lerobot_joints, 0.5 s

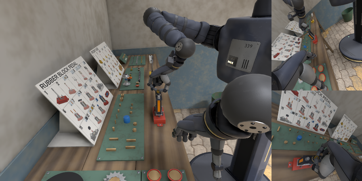R joints 112 20 -111 121 83 -100 148, 437 -100 130, 0 1 -100, 63 -78 -1, 2, tips 19 35 106, 18 59 107, 6 44 63, -10 41 57, -21 40 52. L joints 53 48 -30 92 99 -103 -59, 495 264 141, 1 0 -100, 11 99 0, 96, tips 15 12 123, 21 -106 124, 4 -106 125, -13 -107 122, -28 -104 102. Torso joints 639. Base. Camera 708 494 447, -24 -87 -42, -95 30 -7
{"right_j1.pos": 112.4, "right_j2.pos": 20.0, "right_j3.pos": -110.7, "right_j4.pos": 120.9, "right_j5.pos": 82.5, "right_j6.pos": -99.9, "right_j7.pos": 148.1, "right_grip.pos": 2, "right_thumb_x.pos": 18.9, "right_thumb_y.pos": 35.0, "right_thumb_z.pos": 105.7, "right_index_x.pos": 18.3, "right_index_y.pos": 59.1, "right_index_z.pos": 107.3, "right_middle_x.pos": 6.4, "right_middle_y.pos": 44.4, "right_middle_z.pos": 63.2, "right_ring_x.pos": -9.6, "right_ring_y.pos": 41.1, "right_ring_z.pos": 57.1, "right_little_x.pos": -21.4, "right_little_y.pos": 40.2, "right_little_z.pos": 51.5, "left_j1.pos": 52.6, "left_j2.pos": 48.0, "left_j3.pos": -29.7, "left_j4.pos": 92.4, "left_j5.pos": 99.3, "left_j6.pos": -102.5, "left_j7.pos": -59.0, "left_grip.pos": 100, "left_thumb_x.pos": 15.0, "left_thumb_y.pos": 12.0, "left_thumb_z.pos": 123.1, "left_index_x.pos": 21.1, "left_index_y.pos": -105.7, "left_index_z.pos": 124.2, "left_middle_x.pos": 4.0, "left_middle_y.pos": -106.2, "left_middle_z.pos": 125.3, "left_ring_x.pos": -12.6, "left_ring_y.pos": -106.9, "left_ring_z.pos": 121.5, "left_little_x.pos": -28.2, "left_little_y.pos": -104.4, "left_little_z.pos": 102.2, "t1.pos": 638.6, "forward.pos": 0.0, "left.pos": 0.0, "turn_left.pos": 0.0}

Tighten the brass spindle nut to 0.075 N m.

{"right_j1.pos": 118.8, "right_j2.pos": 26.8, "right_j3.pos": -117.2, "right_j4.pos": 130.2, "right_j5.pos": 69.5, "right_j6.pos": -83.4, "right_j7.pos": 124.9, "right_grip.pos": 6, "right_thumb_x.pos": 18.6, "right_thumb_y.pos": 32.5, "right_thumb_z.pos": 106.1, "right_index_x.pos": 18.3, "right_index_y.pos": 62.3, "right_index_z.pos": 107.5, "right_middle_x.pos": 6.4, "right_middle_y.pos": 43.5, "right_middle_z.pos": 64.1, "right_ring_x.pos": -9.8, "right_ring_y.pos": 40.9, "right_ring_z.pos": 57.2, "right_little_x.pos": -21.0, "right_little_y.pos": 40.2, "right_little_z.pos": 51.4, "left_j1.pos": 52.6, "left_j2.pos": 48.0, "left_j3.pos": -29.7, "left_j4.pos": 92.2, "left_j5.pos": 99.4, "left_j6.pos": -102.6, "left_j7.pos": -59.1, "left_grip.pos": 100, "left_thumb_x.pos": 15.0, "left_thumb_y.pos": 12.0, "left_thumb_z.pos": 123.1, "left_index_x.pos": 21.1, "left_index_y.pos": -105.7, "left_index_z.pos": 124.2, "left_middle_x.pos": 4.0, "left_middle_y.pos": -106.2, "left_middle_z.pos": 125.3, "left_ring_x.pos": -12.6, "left_ring_y.pos": -106.9, "left_ring_z.pos": 121.5, "left_little_x.pos": -28.2, "left_little_y.pos": -104.4, "left_little_z.pos": 102.2, "t1.pos": 638.4, "forward.pos": 0.0, "left.pos": 0.0, "turn_left.pos": 0.0}
